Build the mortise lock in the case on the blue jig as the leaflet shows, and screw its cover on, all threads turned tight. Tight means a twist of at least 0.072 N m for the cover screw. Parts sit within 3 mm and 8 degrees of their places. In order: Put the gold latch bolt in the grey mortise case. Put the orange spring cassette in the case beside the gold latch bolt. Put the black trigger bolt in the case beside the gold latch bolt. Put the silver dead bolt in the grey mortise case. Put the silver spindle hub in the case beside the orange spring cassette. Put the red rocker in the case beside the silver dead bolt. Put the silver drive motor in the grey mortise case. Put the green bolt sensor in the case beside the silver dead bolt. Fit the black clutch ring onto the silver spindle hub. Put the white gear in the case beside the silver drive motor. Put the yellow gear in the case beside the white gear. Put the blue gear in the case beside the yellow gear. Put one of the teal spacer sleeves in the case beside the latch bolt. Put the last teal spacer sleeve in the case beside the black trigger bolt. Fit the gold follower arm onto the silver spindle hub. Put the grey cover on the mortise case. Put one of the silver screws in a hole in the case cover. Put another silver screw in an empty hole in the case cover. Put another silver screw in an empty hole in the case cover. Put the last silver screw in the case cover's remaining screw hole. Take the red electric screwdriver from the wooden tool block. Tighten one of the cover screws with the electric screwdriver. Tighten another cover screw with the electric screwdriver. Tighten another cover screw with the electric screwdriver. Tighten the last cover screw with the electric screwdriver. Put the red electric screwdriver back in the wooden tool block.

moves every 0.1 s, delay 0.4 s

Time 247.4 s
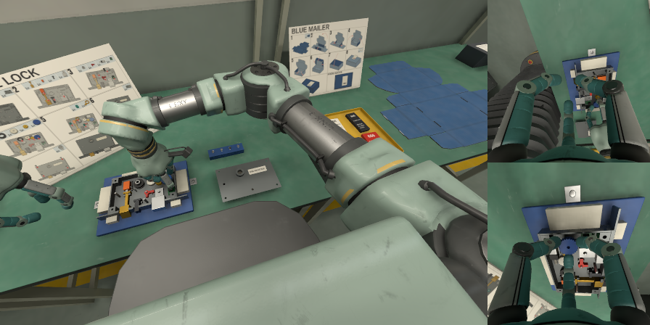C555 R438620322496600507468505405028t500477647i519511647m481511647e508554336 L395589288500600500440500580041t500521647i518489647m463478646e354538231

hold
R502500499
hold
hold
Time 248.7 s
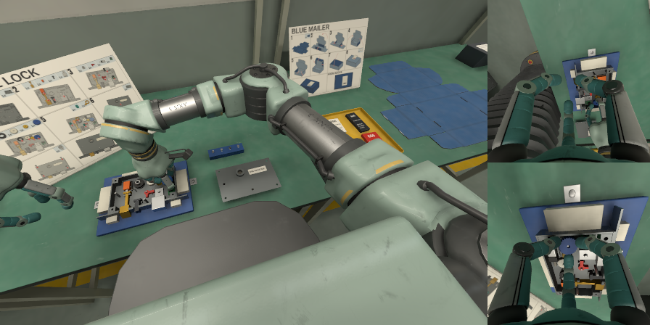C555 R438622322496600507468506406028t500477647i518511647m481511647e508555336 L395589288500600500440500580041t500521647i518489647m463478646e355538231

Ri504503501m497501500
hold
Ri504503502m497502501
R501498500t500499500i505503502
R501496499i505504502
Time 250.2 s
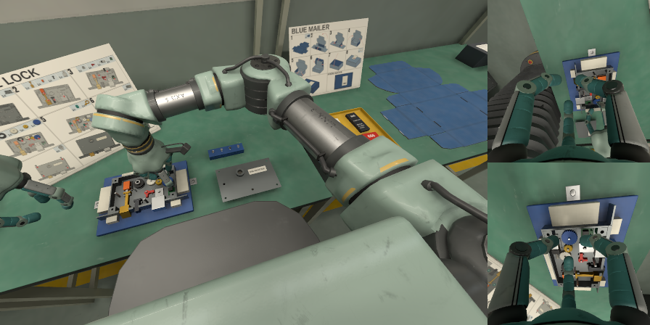C555 R438615323496600507468506406037t500474647i524514647m477513647e508552336 L395589288500600500440500580041t500521647i518489647m463478646e354538231

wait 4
R505495500 L496500499t500498500i498501500m507504500
R512491501 L489503499500502500500m510506500
R531485503 L475508500500512500500i498501500m510506500
R552481505499500500500 L462512500500525500500m510506500
R570479508e563490523 L451515500500537500500m510506500
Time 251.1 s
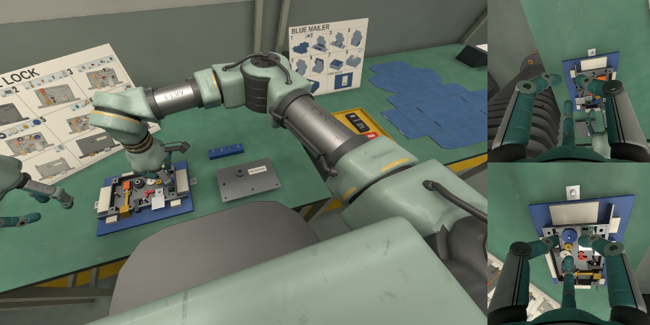C555 R438614322496600507468506406035t500474647i522513647m478513647e508550336 L395589288500600500440500580041t500521647i518489647m463478646e354538231

R582478509498500499500e574491522 L444517500501546500500m510506500
R587479509 L441518500501550501500t500497499i496503498m502502499
R589479509498500498500 L439519500501552501500t500492497i490506495m506504496
R589480509 L439520499500553501500t500501500i501500500m503502500
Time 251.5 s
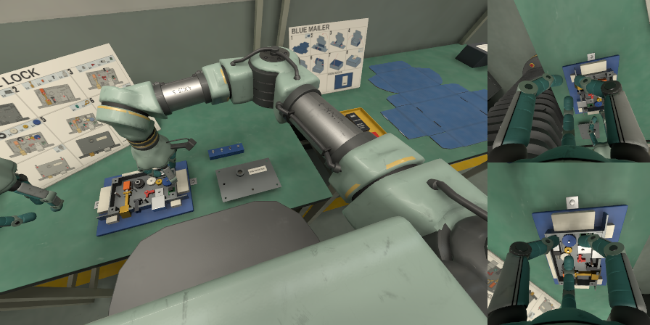C555 R444612323496600507467506406035t500474647i522513647m478513647e514548339 L389591288500600500447501585030t500519647i516490647m474484647e354539228

R590480509498500498500 L440520500500554501500
R590480510 L439519500500554501500
R590479510498500499500 L440519500501554501500
R590480509498500499500 L440519500501554501500
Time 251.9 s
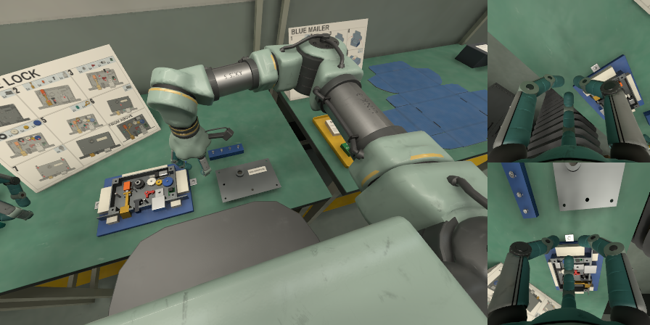C555 R471605327497600505467504406035t500474647i522513647m478513647e543545345 L370598288501600500499500600015t500514645i511494644m483490644e354542219

R590479509498500499500 L440520500501553500500
R589480508497500498500 L441521500500553501500
R589480509 L443524500500551501500
R589480509 L453529499500542501500
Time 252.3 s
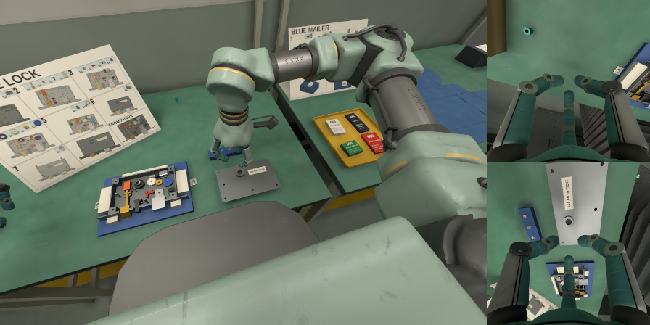C555 R494601330498600504468503405035t500474647i522513647m478513647e564542344 L354603288500600500545500589021t500519646i516491646m484491646e354543218

R587481509498500499500 L463532499501531501500
R580484507 L478528499501519501500
R569488506 L488520499
R550494504 L496511500
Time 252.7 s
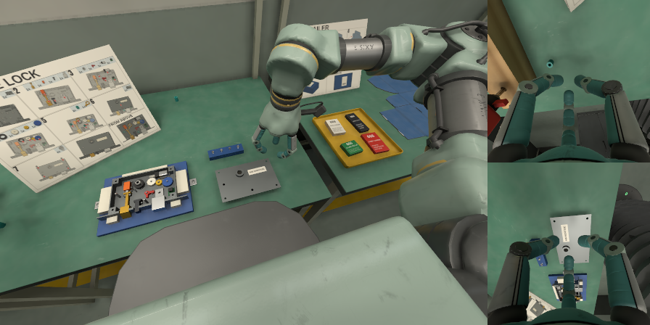C555 R520595333499600502468501405035t500474647i522513647m478513647e591538335 L336610288501600500584500554021t500519646i516491646m484491646e353544220

R531498503
R516501501 L500501499500500500500
hold
R503500499500500499500
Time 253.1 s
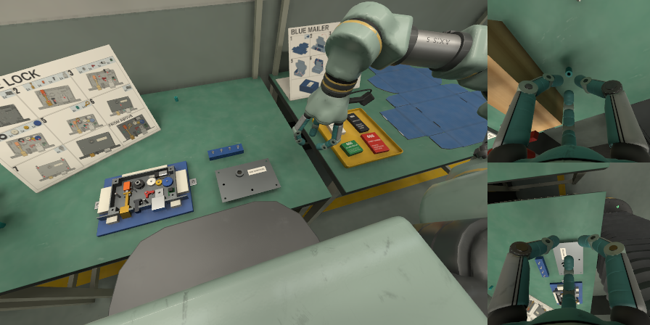C555 R544590336499600500468500405035t500474647i522513647m478513647e613537318 L326619288500600500596500530021t500519646i516491646m484491646e353546224

L501499499
hold
hold
hold
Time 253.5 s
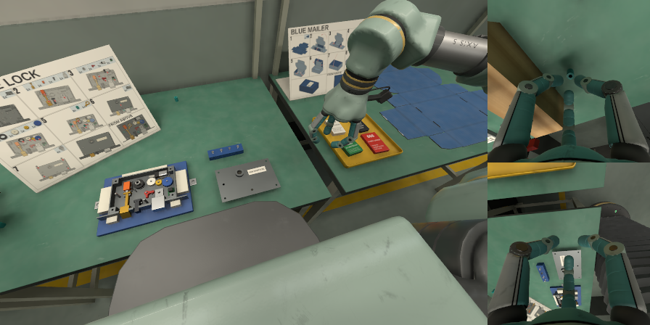C555 R552590337499600500468500405035t500474647i522513647m478513647e618538313 L325620288500600500596500529021t500519646i516491646m484491646e353547225

hold
R500499500
hold
R499500500
R500500499
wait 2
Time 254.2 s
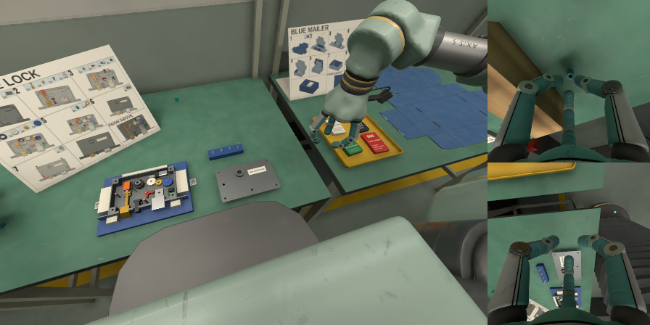C555 R552590337500600500468500405035t500474647i522513647m478513647e618538313 L326621288500600500596500529021t500519646i516491646m484491646e353547225

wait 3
L503501501
L505504503
L505509503
L504513502
L503513501
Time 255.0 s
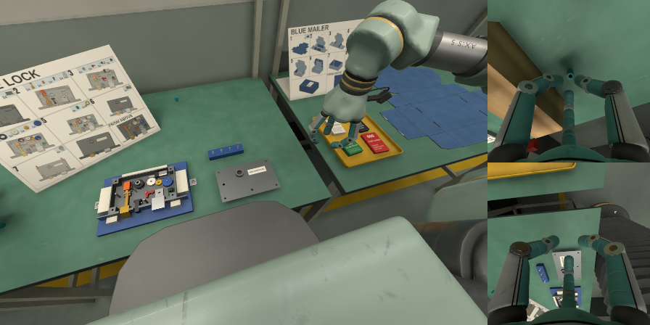C555 R552590337500600500468500405035t500474647i522513647m478513647e617538313 L326621288500600500596500529021t500519646i516491646m484491646e353547225

L502510500
hold
hold
hold
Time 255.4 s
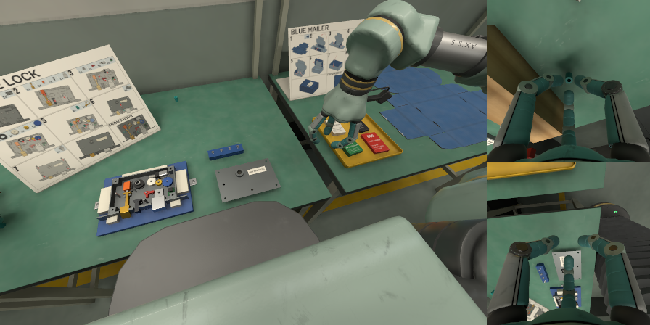C555 R552590337500600500468500405035t500474647i522513647m478513647e617538313 L327624289500600500596500529021t500519646i516491646m484491646e353548226

hold
Lt500496500i497502500m503502500
Li496502500m504502500
Lt500495500i496502500m504502500
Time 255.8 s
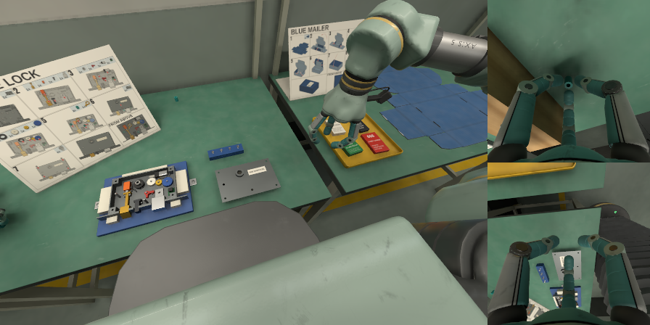C555 R552590337500600500468500405035t500474647i522513647m478513647e618538313 L327626290500600500596500529021t500519646i516491646m484491646e353549226

Lt500496500i496502500m504502500
Lt500496500i496502500m504502500
Lt500499500i498501500m504503500
Lt500498499i496502498m504502498
Lt500496497i494503496m506503496
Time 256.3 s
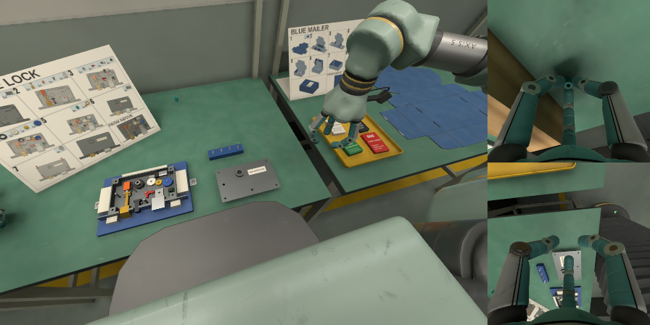C555 R552590337500600500468500405035t500474647i522513647m478513647e618538313 L327626290500600500596500529013t500514646i513493647m488493647e353549226

Lt500496498i495503497m504502497
Lt500497499i496502498
hold
hold
L501493499
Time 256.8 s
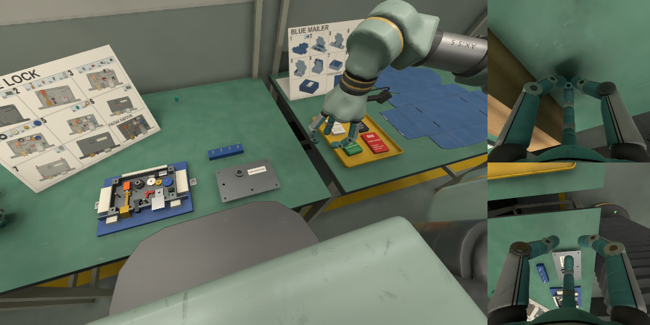C555 R552590337500600500468500405035t500474647i522513647m478513647e617538313 L327626290500600500596500529010t500513646i512494647m489494647e353549226

L502485499
L512470502
L525459506
L546460511t500497498i496503498
